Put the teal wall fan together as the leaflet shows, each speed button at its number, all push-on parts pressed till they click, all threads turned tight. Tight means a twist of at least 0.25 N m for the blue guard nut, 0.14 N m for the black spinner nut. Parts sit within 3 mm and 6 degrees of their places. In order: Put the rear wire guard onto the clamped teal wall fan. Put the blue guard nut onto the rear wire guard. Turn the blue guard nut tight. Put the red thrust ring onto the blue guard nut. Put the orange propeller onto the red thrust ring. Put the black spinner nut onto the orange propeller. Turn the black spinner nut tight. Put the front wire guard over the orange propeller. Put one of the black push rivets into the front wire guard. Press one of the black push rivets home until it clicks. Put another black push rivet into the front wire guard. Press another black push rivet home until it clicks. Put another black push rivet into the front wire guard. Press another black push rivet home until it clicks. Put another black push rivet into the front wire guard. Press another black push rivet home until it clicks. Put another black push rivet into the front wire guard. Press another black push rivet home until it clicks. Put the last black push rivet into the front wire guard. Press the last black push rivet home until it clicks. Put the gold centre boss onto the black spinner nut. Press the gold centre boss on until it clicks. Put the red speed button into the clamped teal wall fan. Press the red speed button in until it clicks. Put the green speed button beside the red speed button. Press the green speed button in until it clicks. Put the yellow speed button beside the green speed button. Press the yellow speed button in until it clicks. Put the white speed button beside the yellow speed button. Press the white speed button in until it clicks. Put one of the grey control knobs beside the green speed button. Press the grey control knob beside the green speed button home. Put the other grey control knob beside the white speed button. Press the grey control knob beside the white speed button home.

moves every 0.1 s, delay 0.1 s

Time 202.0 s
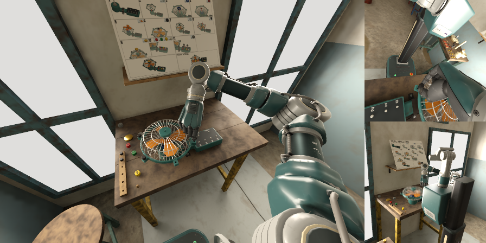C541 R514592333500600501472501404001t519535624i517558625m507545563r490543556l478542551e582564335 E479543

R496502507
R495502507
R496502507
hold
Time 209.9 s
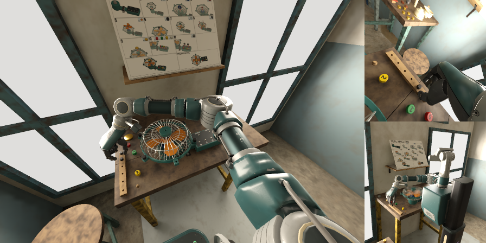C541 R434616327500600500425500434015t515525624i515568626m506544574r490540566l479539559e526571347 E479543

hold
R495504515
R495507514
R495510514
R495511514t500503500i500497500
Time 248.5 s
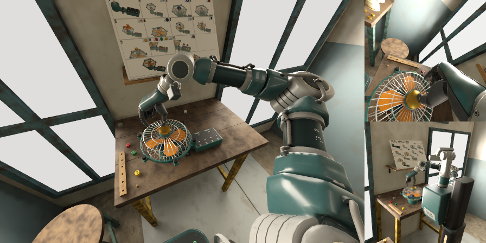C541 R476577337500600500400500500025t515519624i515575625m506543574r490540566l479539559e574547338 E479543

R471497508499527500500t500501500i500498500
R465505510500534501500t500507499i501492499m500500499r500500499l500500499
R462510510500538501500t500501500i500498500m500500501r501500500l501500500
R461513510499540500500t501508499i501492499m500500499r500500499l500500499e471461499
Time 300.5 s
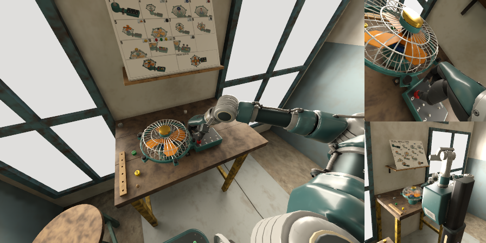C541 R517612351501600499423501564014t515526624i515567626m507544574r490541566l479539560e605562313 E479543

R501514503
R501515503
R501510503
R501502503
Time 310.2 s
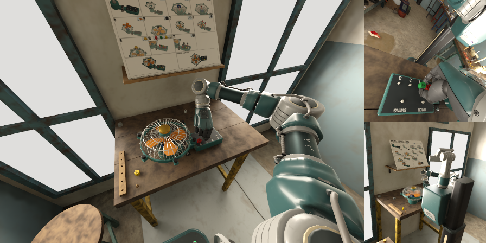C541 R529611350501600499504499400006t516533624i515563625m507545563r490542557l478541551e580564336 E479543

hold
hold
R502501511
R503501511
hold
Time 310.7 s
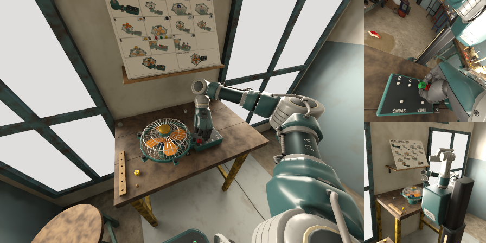C541 R528612350501600499504499400006t516533624i515563625m507545563r490542557l478541551e580564336 E479543

hold
hold
R501503511
R501505511
R501507511
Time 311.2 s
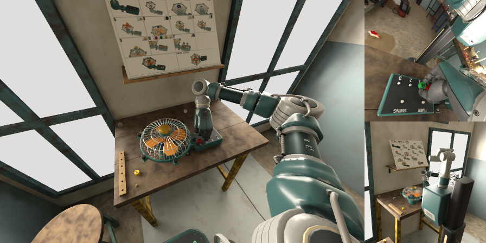C541 R529612350501600499504499400006t516533624i515563625m507545563r490542557l478541551e580564336 E479543

R502506511
R502504511
hold
hold
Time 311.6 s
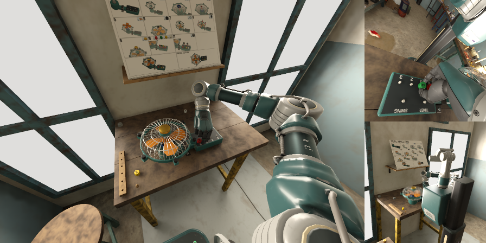C541 R529614350501600499504499400006t516533624i515563625m507545563r490542557l478541551e580565336 E479543

Rt500505499i501494499
Rt500502500i500498500
Rt500499500i500501500
Rt500499500
Rt500498500i500501500
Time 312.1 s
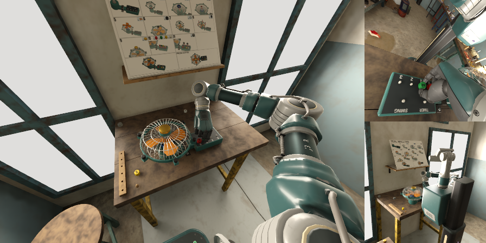C541 R529614350501600499504499400008t515532624i515564626m507545563r490542557l478541551e580565336 E479543

Rt500498500i500502500
Rt500497500i500503500
Rt500497500m500500502r500499502l500499501
Rt500497500m500499506r500499504l500499504
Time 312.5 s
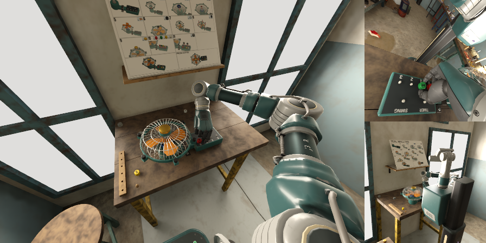C541 R529614350501600499504499400013t515528624i515567626m507545564r490542557l478541552e580565336 E479543

Rm499498508l500499503
R502500511m499499507r500497504l501499505
R501497511m500500505r500498504l501499504
R501493510m500500502l501499504
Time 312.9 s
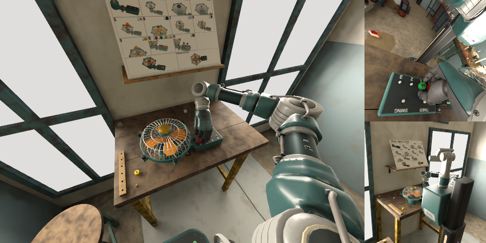C541 R529614350501600499504499400014t515527624i515568626m506543572r490540562l478540556e580565336 E479543

R501490509m500500502l500500502
R502490506r500501502
R503494498
R504499491
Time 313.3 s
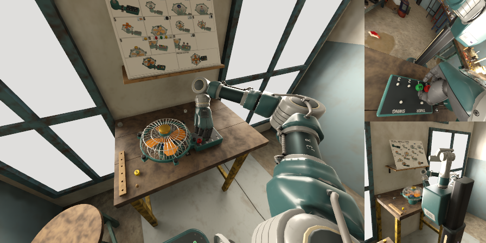C541 R529610348501600499504499400014t515527624i515568626m506543574r490540565l478539559e581564335 E479543

R503503494
R501505502
R500507507
R500509509
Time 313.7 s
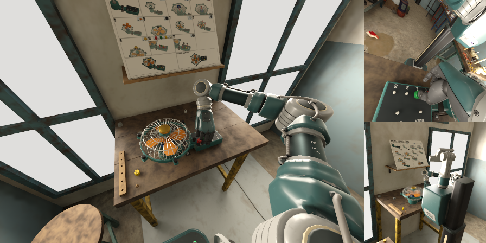C541 R530611345501600500504500400014t515527624i515568626m506543574r490540566l478539559e584564334 E479543

R501512509
R501514509
R501514508
R501513508t499498501
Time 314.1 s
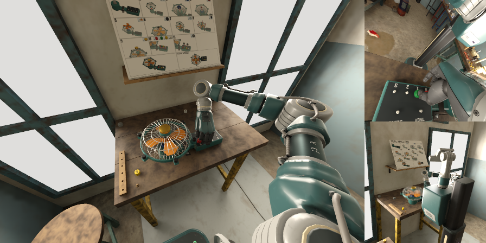C541 R530611346500600501503501400013t516528624i515568626m506543574r490540566l478539559e584565334 E479543

R502506508e530490478
R502499507t498497501
R501497507t499496501
Rt499496501
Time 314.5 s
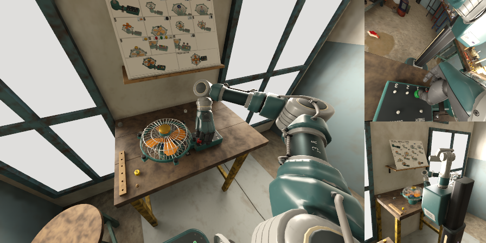C541 R530611345501600500504500400015t514526624i515568626m506543574r490540566l478539559e584563333 E479543

Rt500499500
Rt501501500
R500499508t501499500i500502500
R499489507t501498500i500503500
R496477505500501500500
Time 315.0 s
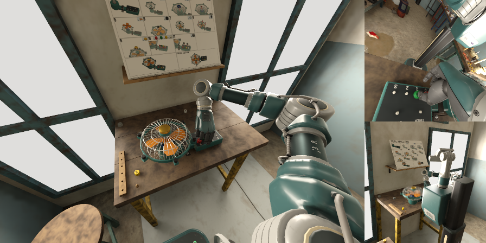C541 R530610345501600499504499400016t515525625i515568626m506543574r490540566l478539559e584563333 E479543

R488463497500499500500
R478456489501497499500
R468454481501496499500e510472491
R461457477501496499500
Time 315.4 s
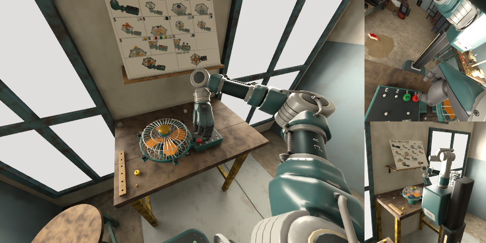C541 R525597341501600500507500400019t515523625i515571626m506543574r490540566l478539559e581560335 E479543

R455463474501495498500
R450470473501494498500
R445479472501493498500e474471507
R442487472500493498500e467470507
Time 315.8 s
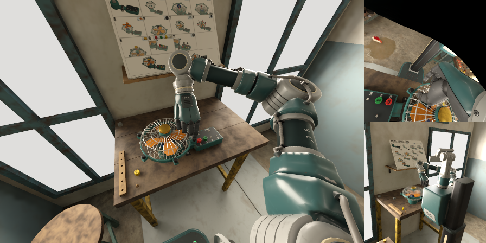C541 R509581329504600503514503401019t515523625i515571626m506543574r490540566l478539559e569551341 E479543

R439494474500493498500e459470506
R437500477500493498500e453475505
R437508479500493498500e449478502
R438516481500493498500
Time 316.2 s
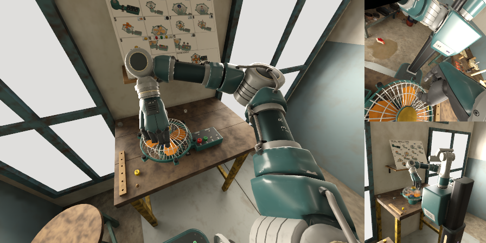C541 R486579317508600505524503403019t515523625i515571626m506543574r490540566l478539559e546546346 E479543

R443526487500494498500
R447535495499495498500e456499496
R455546504499496498500e466505496
R462554509499497498500e473509496
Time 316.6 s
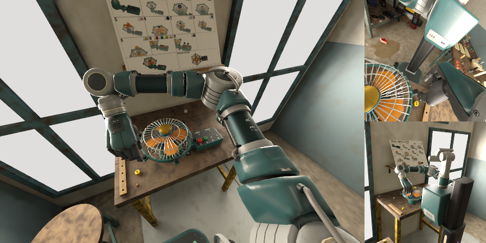C541 R466589311512599505533501406019t515523625i515571626m506543574r490540566l478539559e523550346 E479543

R471558512500499498500e482513497
R477555513e490511498
R485544511
R490531509
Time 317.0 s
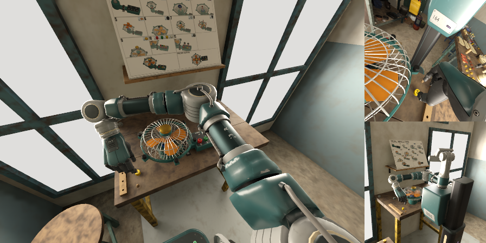C541 R456611312516599505537499407019t515523625i515571626m506543574r490540566l478539559e511560344 E479543

R493517508
R493508508500502500500
hold
hold
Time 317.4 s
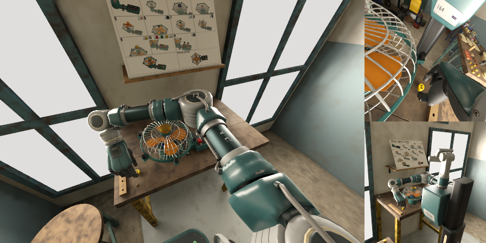C541 R455618313516599505537499407019t515523625i515571626m506543574r490540566l478539559e510565344 E479543

R493503507
R493506506501502500500
R493510506
R493512506501501499500t500504500i500496500
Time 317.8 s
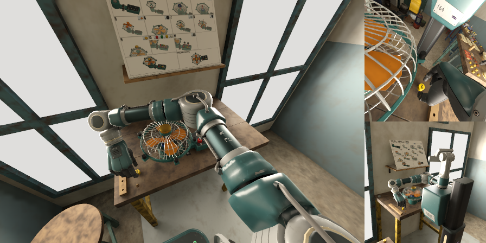C541 R455619313516599505537499407019t515523625i515571626m506543574r490540566l478539559e510565344 E479543

R493511507t500506500i500493500
R493508507t500506500
Rt500505500i500493500
Rt499505500i500493500
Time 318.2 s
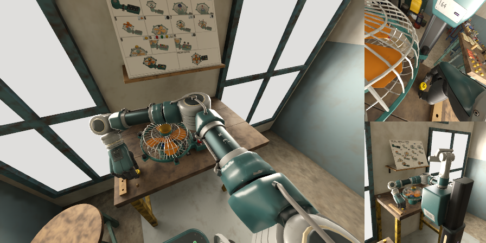C541 R456623312517598506537499407010t515529625i515564626m506543574r490540566l478539559e509567343 E479543

Rt500505500i501493500
Rt500504499i501494498
Rt501511496i502489495m500500497r500500498l501500498
Rt502517494i503483493r500500497
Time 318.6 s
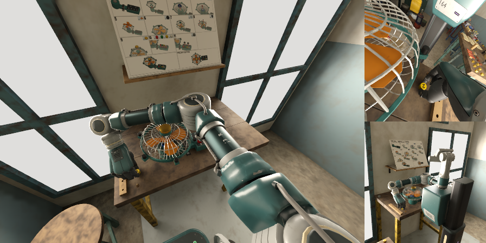C541 R456623312516598506537499407007t515530625i516561627m506543574r490540566l478539559e509567344 E479543

Rt502519494m500500497l501500497
Rm500500497r500500497
R493501506i502483494m500500497r500500497l500500498
R493493506m500500497l500500498
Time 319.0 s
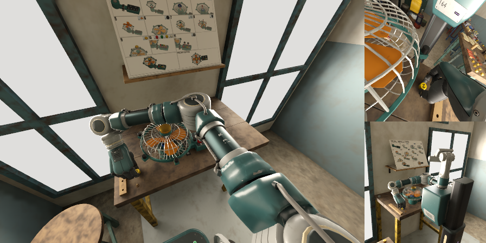C541 R456623312516598506537499407006t515531624i517560625m506544570r491540562l479539556e509567343 E479543

R493483506m500500497r499500497l500500498
R493470506501502501500e512464504
R495459506501504501500m500500497r500501497l500501498e515458504
R499447506500505500500e521454504
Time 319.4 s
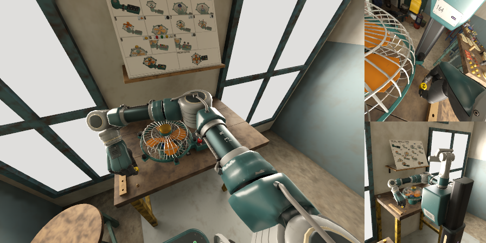C541 R455616312516599506537500407006t515531624i516560625m507544567r490540559l479540554e510564344 E479543

R504441506500506500500m500500497l500501498e526454503
R512441507500507500500e533451502
R522447509500507500500t503518494m500501498r499501499l500501499e543456502
R535457513500507500500e556462502
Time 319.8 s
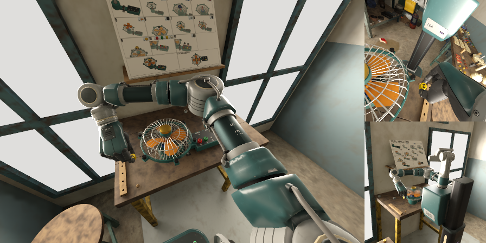C541 R459593314516599505530500405006t515531624i516560625m507544564r490541557l478541552e516552345 E479543

R545468517500507500500e567469500
R552479521499507500500t502517494r500502499e574476497
R555487525499507500500e577482492
R556494528499507500500e578489488
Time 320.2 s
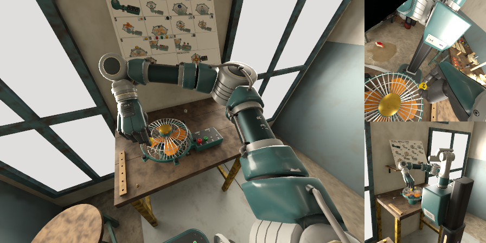C541 R478579319516599504520500402006t516532624i515560626m507545563r490542556l478542551e536545347 E479543

R555501530499507500500e578494483
R553509533499507500500e574498479
R552515535500508500500e571502475
R550521538500508499500e568500471
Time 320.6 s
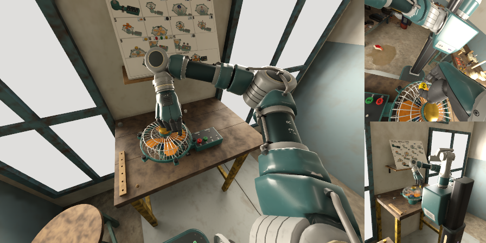C541 R503580330516599501510499401006t516532624i515560626m507545563r490543556l478542551e559548344 E479543

R547526540500508500500e564496468
R544532541499508500500e558497468
R542536541499509500500e553502469
R538539539500509500500e549506470
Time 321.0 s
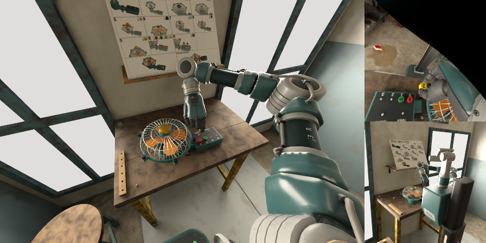C541 R523590342517598499502499400006t516532624i515560626m507545563r490543556l478542551e574551338 E479543

R532539535500508500500
R521534527
R511526519501505499500
R505514514
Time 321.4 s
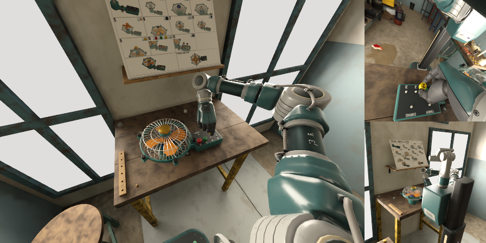C541 R536608352518598497495498400006t516532624i515560626m507545563r490543556l478542551e579558336 E479543

R504505512
hold
R503500511
R502501511
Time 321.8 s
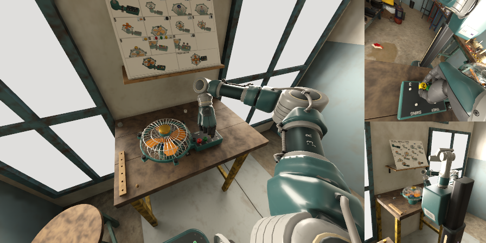C541 R537610353518598498494499400006t516532624i515560626m507545563r490543556l478542551e579558336 E479543

R502503511499502500500
R502506511499500500500
R502508511500500500500
R502509511500501500500
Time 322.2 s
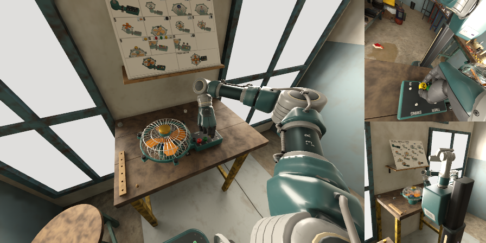C541 R536611353518598498496499400006t516532624i515560626m507545563r490543556l478542551e579559337 E479543

R502508511500502500500
R502507511
hold
hold
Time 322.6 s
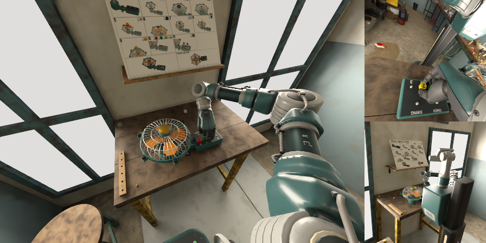C541 R536614353518598499499499400006t516532624i515560626m507545563r490543556l478542551e578560337 E479543

hold
Rt500509498i501491498
Rt499500500i500500501
Rt500499500i500501500
Rt500499500i500501499
R503501512t500499500i500502499
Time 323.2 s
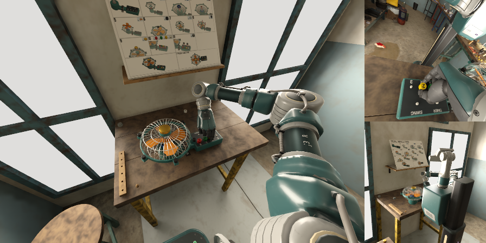C541 R536614353518598499499499400009t516529625i515562626m507545562r490543556l478542551e578560337 E479543

Rt500498500i499503500
Rt500496500i500505500m500499504r500498504l501498502
Rt500497500i500504500l501497503
Rt499499500m500499507r500498507l500499505
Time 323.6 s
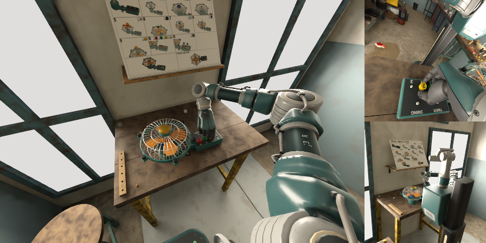C541 R536614353518598499499499400014t516526625i515566626m507544565r490542558l479540552e578560337 E479543

Rm500500505l500500504
Rr500500504l500500502
Rm500500502r500500502l500500502
R502498511m500500502r500500502
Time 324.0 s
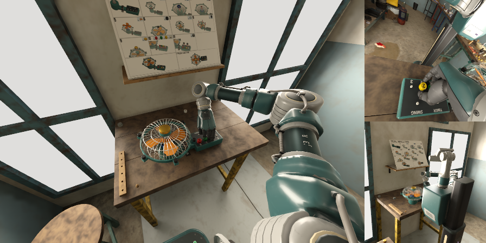C541 R536614353518598499499499400015t515526625i515568626m507544570r490541564l478539557e578560337 E479543

R502494511m500500502l501500502
R502491510m499500502r500500501
R503489509500503500500m499500502
R503491504l500500501
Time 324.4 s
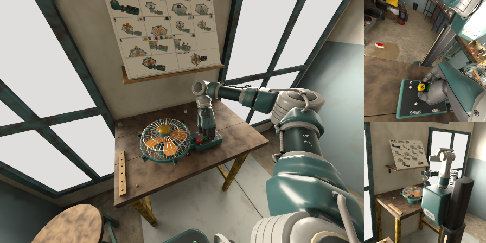C541 R536612353518598499499499400015t515526625i515568626m506543573r490541566l479539559e578560337 E479543

R502495496e539488472
R501500494499503500500
R501503499
R501506506
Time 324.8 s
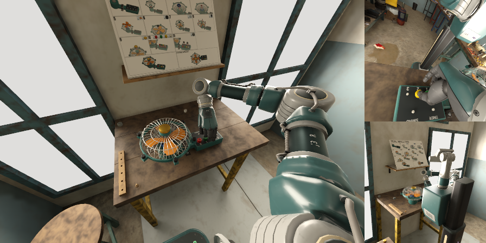C541 R536609348518598498498499400015t515526625i515568626m506543574r490541566l479539560e581557335 E479543

R501509509
R501511510500502500500
R502513510
R502514509
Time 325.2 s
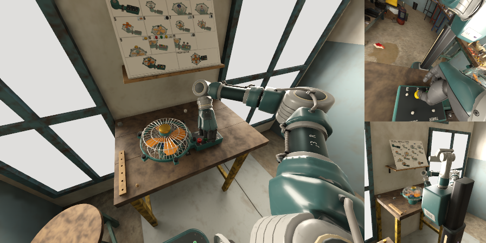C541 R536610348518598499499500400014t517527624i515568626m506543574r490541566l479539560e581558336 E479543

R503515509
R503510508t497498501
R503502508t496498501
R503498508t496497501
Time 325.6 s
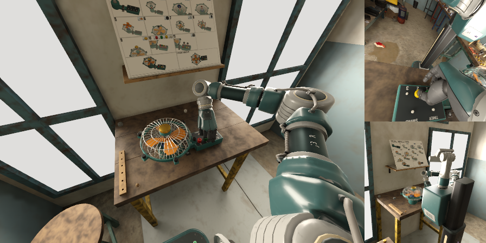C541 R536610349517598500499501400013t517528624i515568626m506543574r490541566l479539560e581558336 E479543

R502498508
Rt498497501
Rt501500500
hold
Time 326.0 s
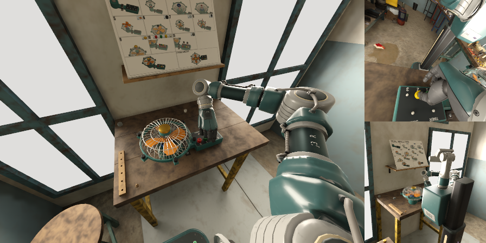C541 R536610348518598499499499400015t514526625i515568626m506543574r490541566l479539560e581558335 E479543

hold
R501492510500504500500
R500485512500506500500t501498500i500502500
R499483518502514501500t500497500i499503500
R497488524505523501500i500502500
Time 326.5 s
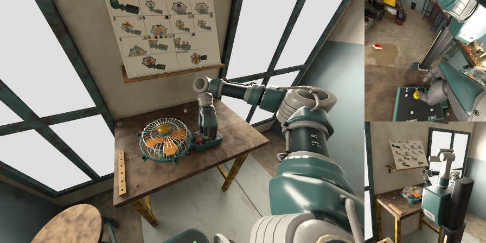C541 R536606349518598498495499400016t515525625i515569626m506543574r490541566l479539560e581557335 E479543

R496495532507534502500e539490470
R494500537508541503500
R494503540509544503500
R494505540509545504500
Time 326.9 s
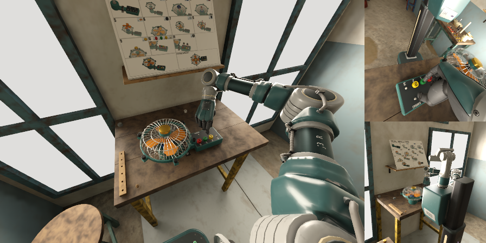C541 R533605358515599501452508412019t515523625i516570626m506543574r490541566l479539560e583556334 E479543

R494505541509545504500
R495505540508545505500
R494505540508545505500e545496458
R495505540508545506500
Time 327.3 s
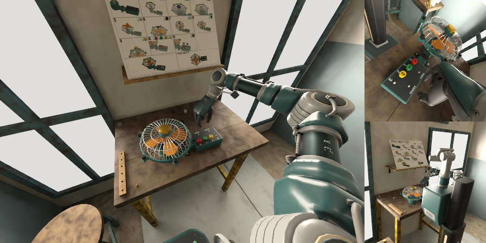C541 R529608370512599505411513456019t515523625i516570626m506543574r490541566l479539560e588558330 E479543

R493505539508544506500
R494506538508544507500
R494506539507544507500
R495506539507544507500
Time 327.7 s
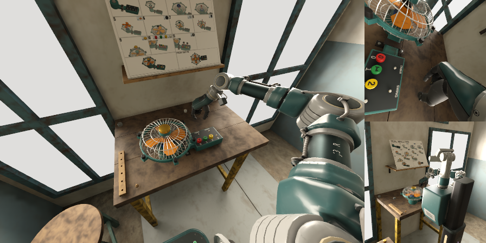C541 R525609384509599510403506522019t515523625i516570626m506543574r490541566l479539560e593558326 E479543

R494506539506543507500
R494506539506542508500
R495506540506543508500e519494481
R496506542505544508500
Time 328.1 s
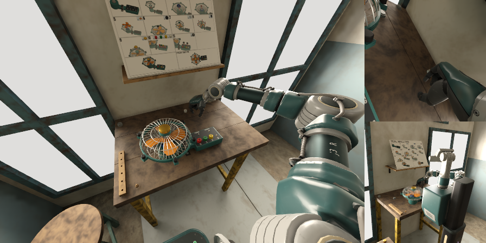C541 R521611395506599513425495567019t515523625i516570626m506543574r490541566l479539560e591558327 E479543

R495506544503545508500
R496507547501545507500
R495507548499546506500
R496507549496546506500e483492510
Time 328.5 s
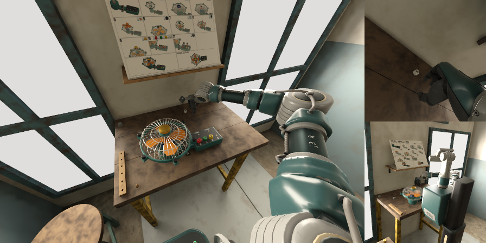C541 R516614408503599513475488596019t515523625i516570626m506543574r490541566l479539560e581559335 E479543

R498506548494543504500
R503505546493538503500
R510504540495530501500
R517503535497522500500
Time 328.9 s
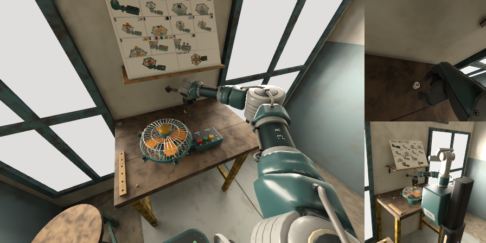C541 R508618418500600503523497597019t515523625i516570626m506543574r490541566l479539560e560561344 E479543

R522501529499515499500
hold
R524497525
hold
hold
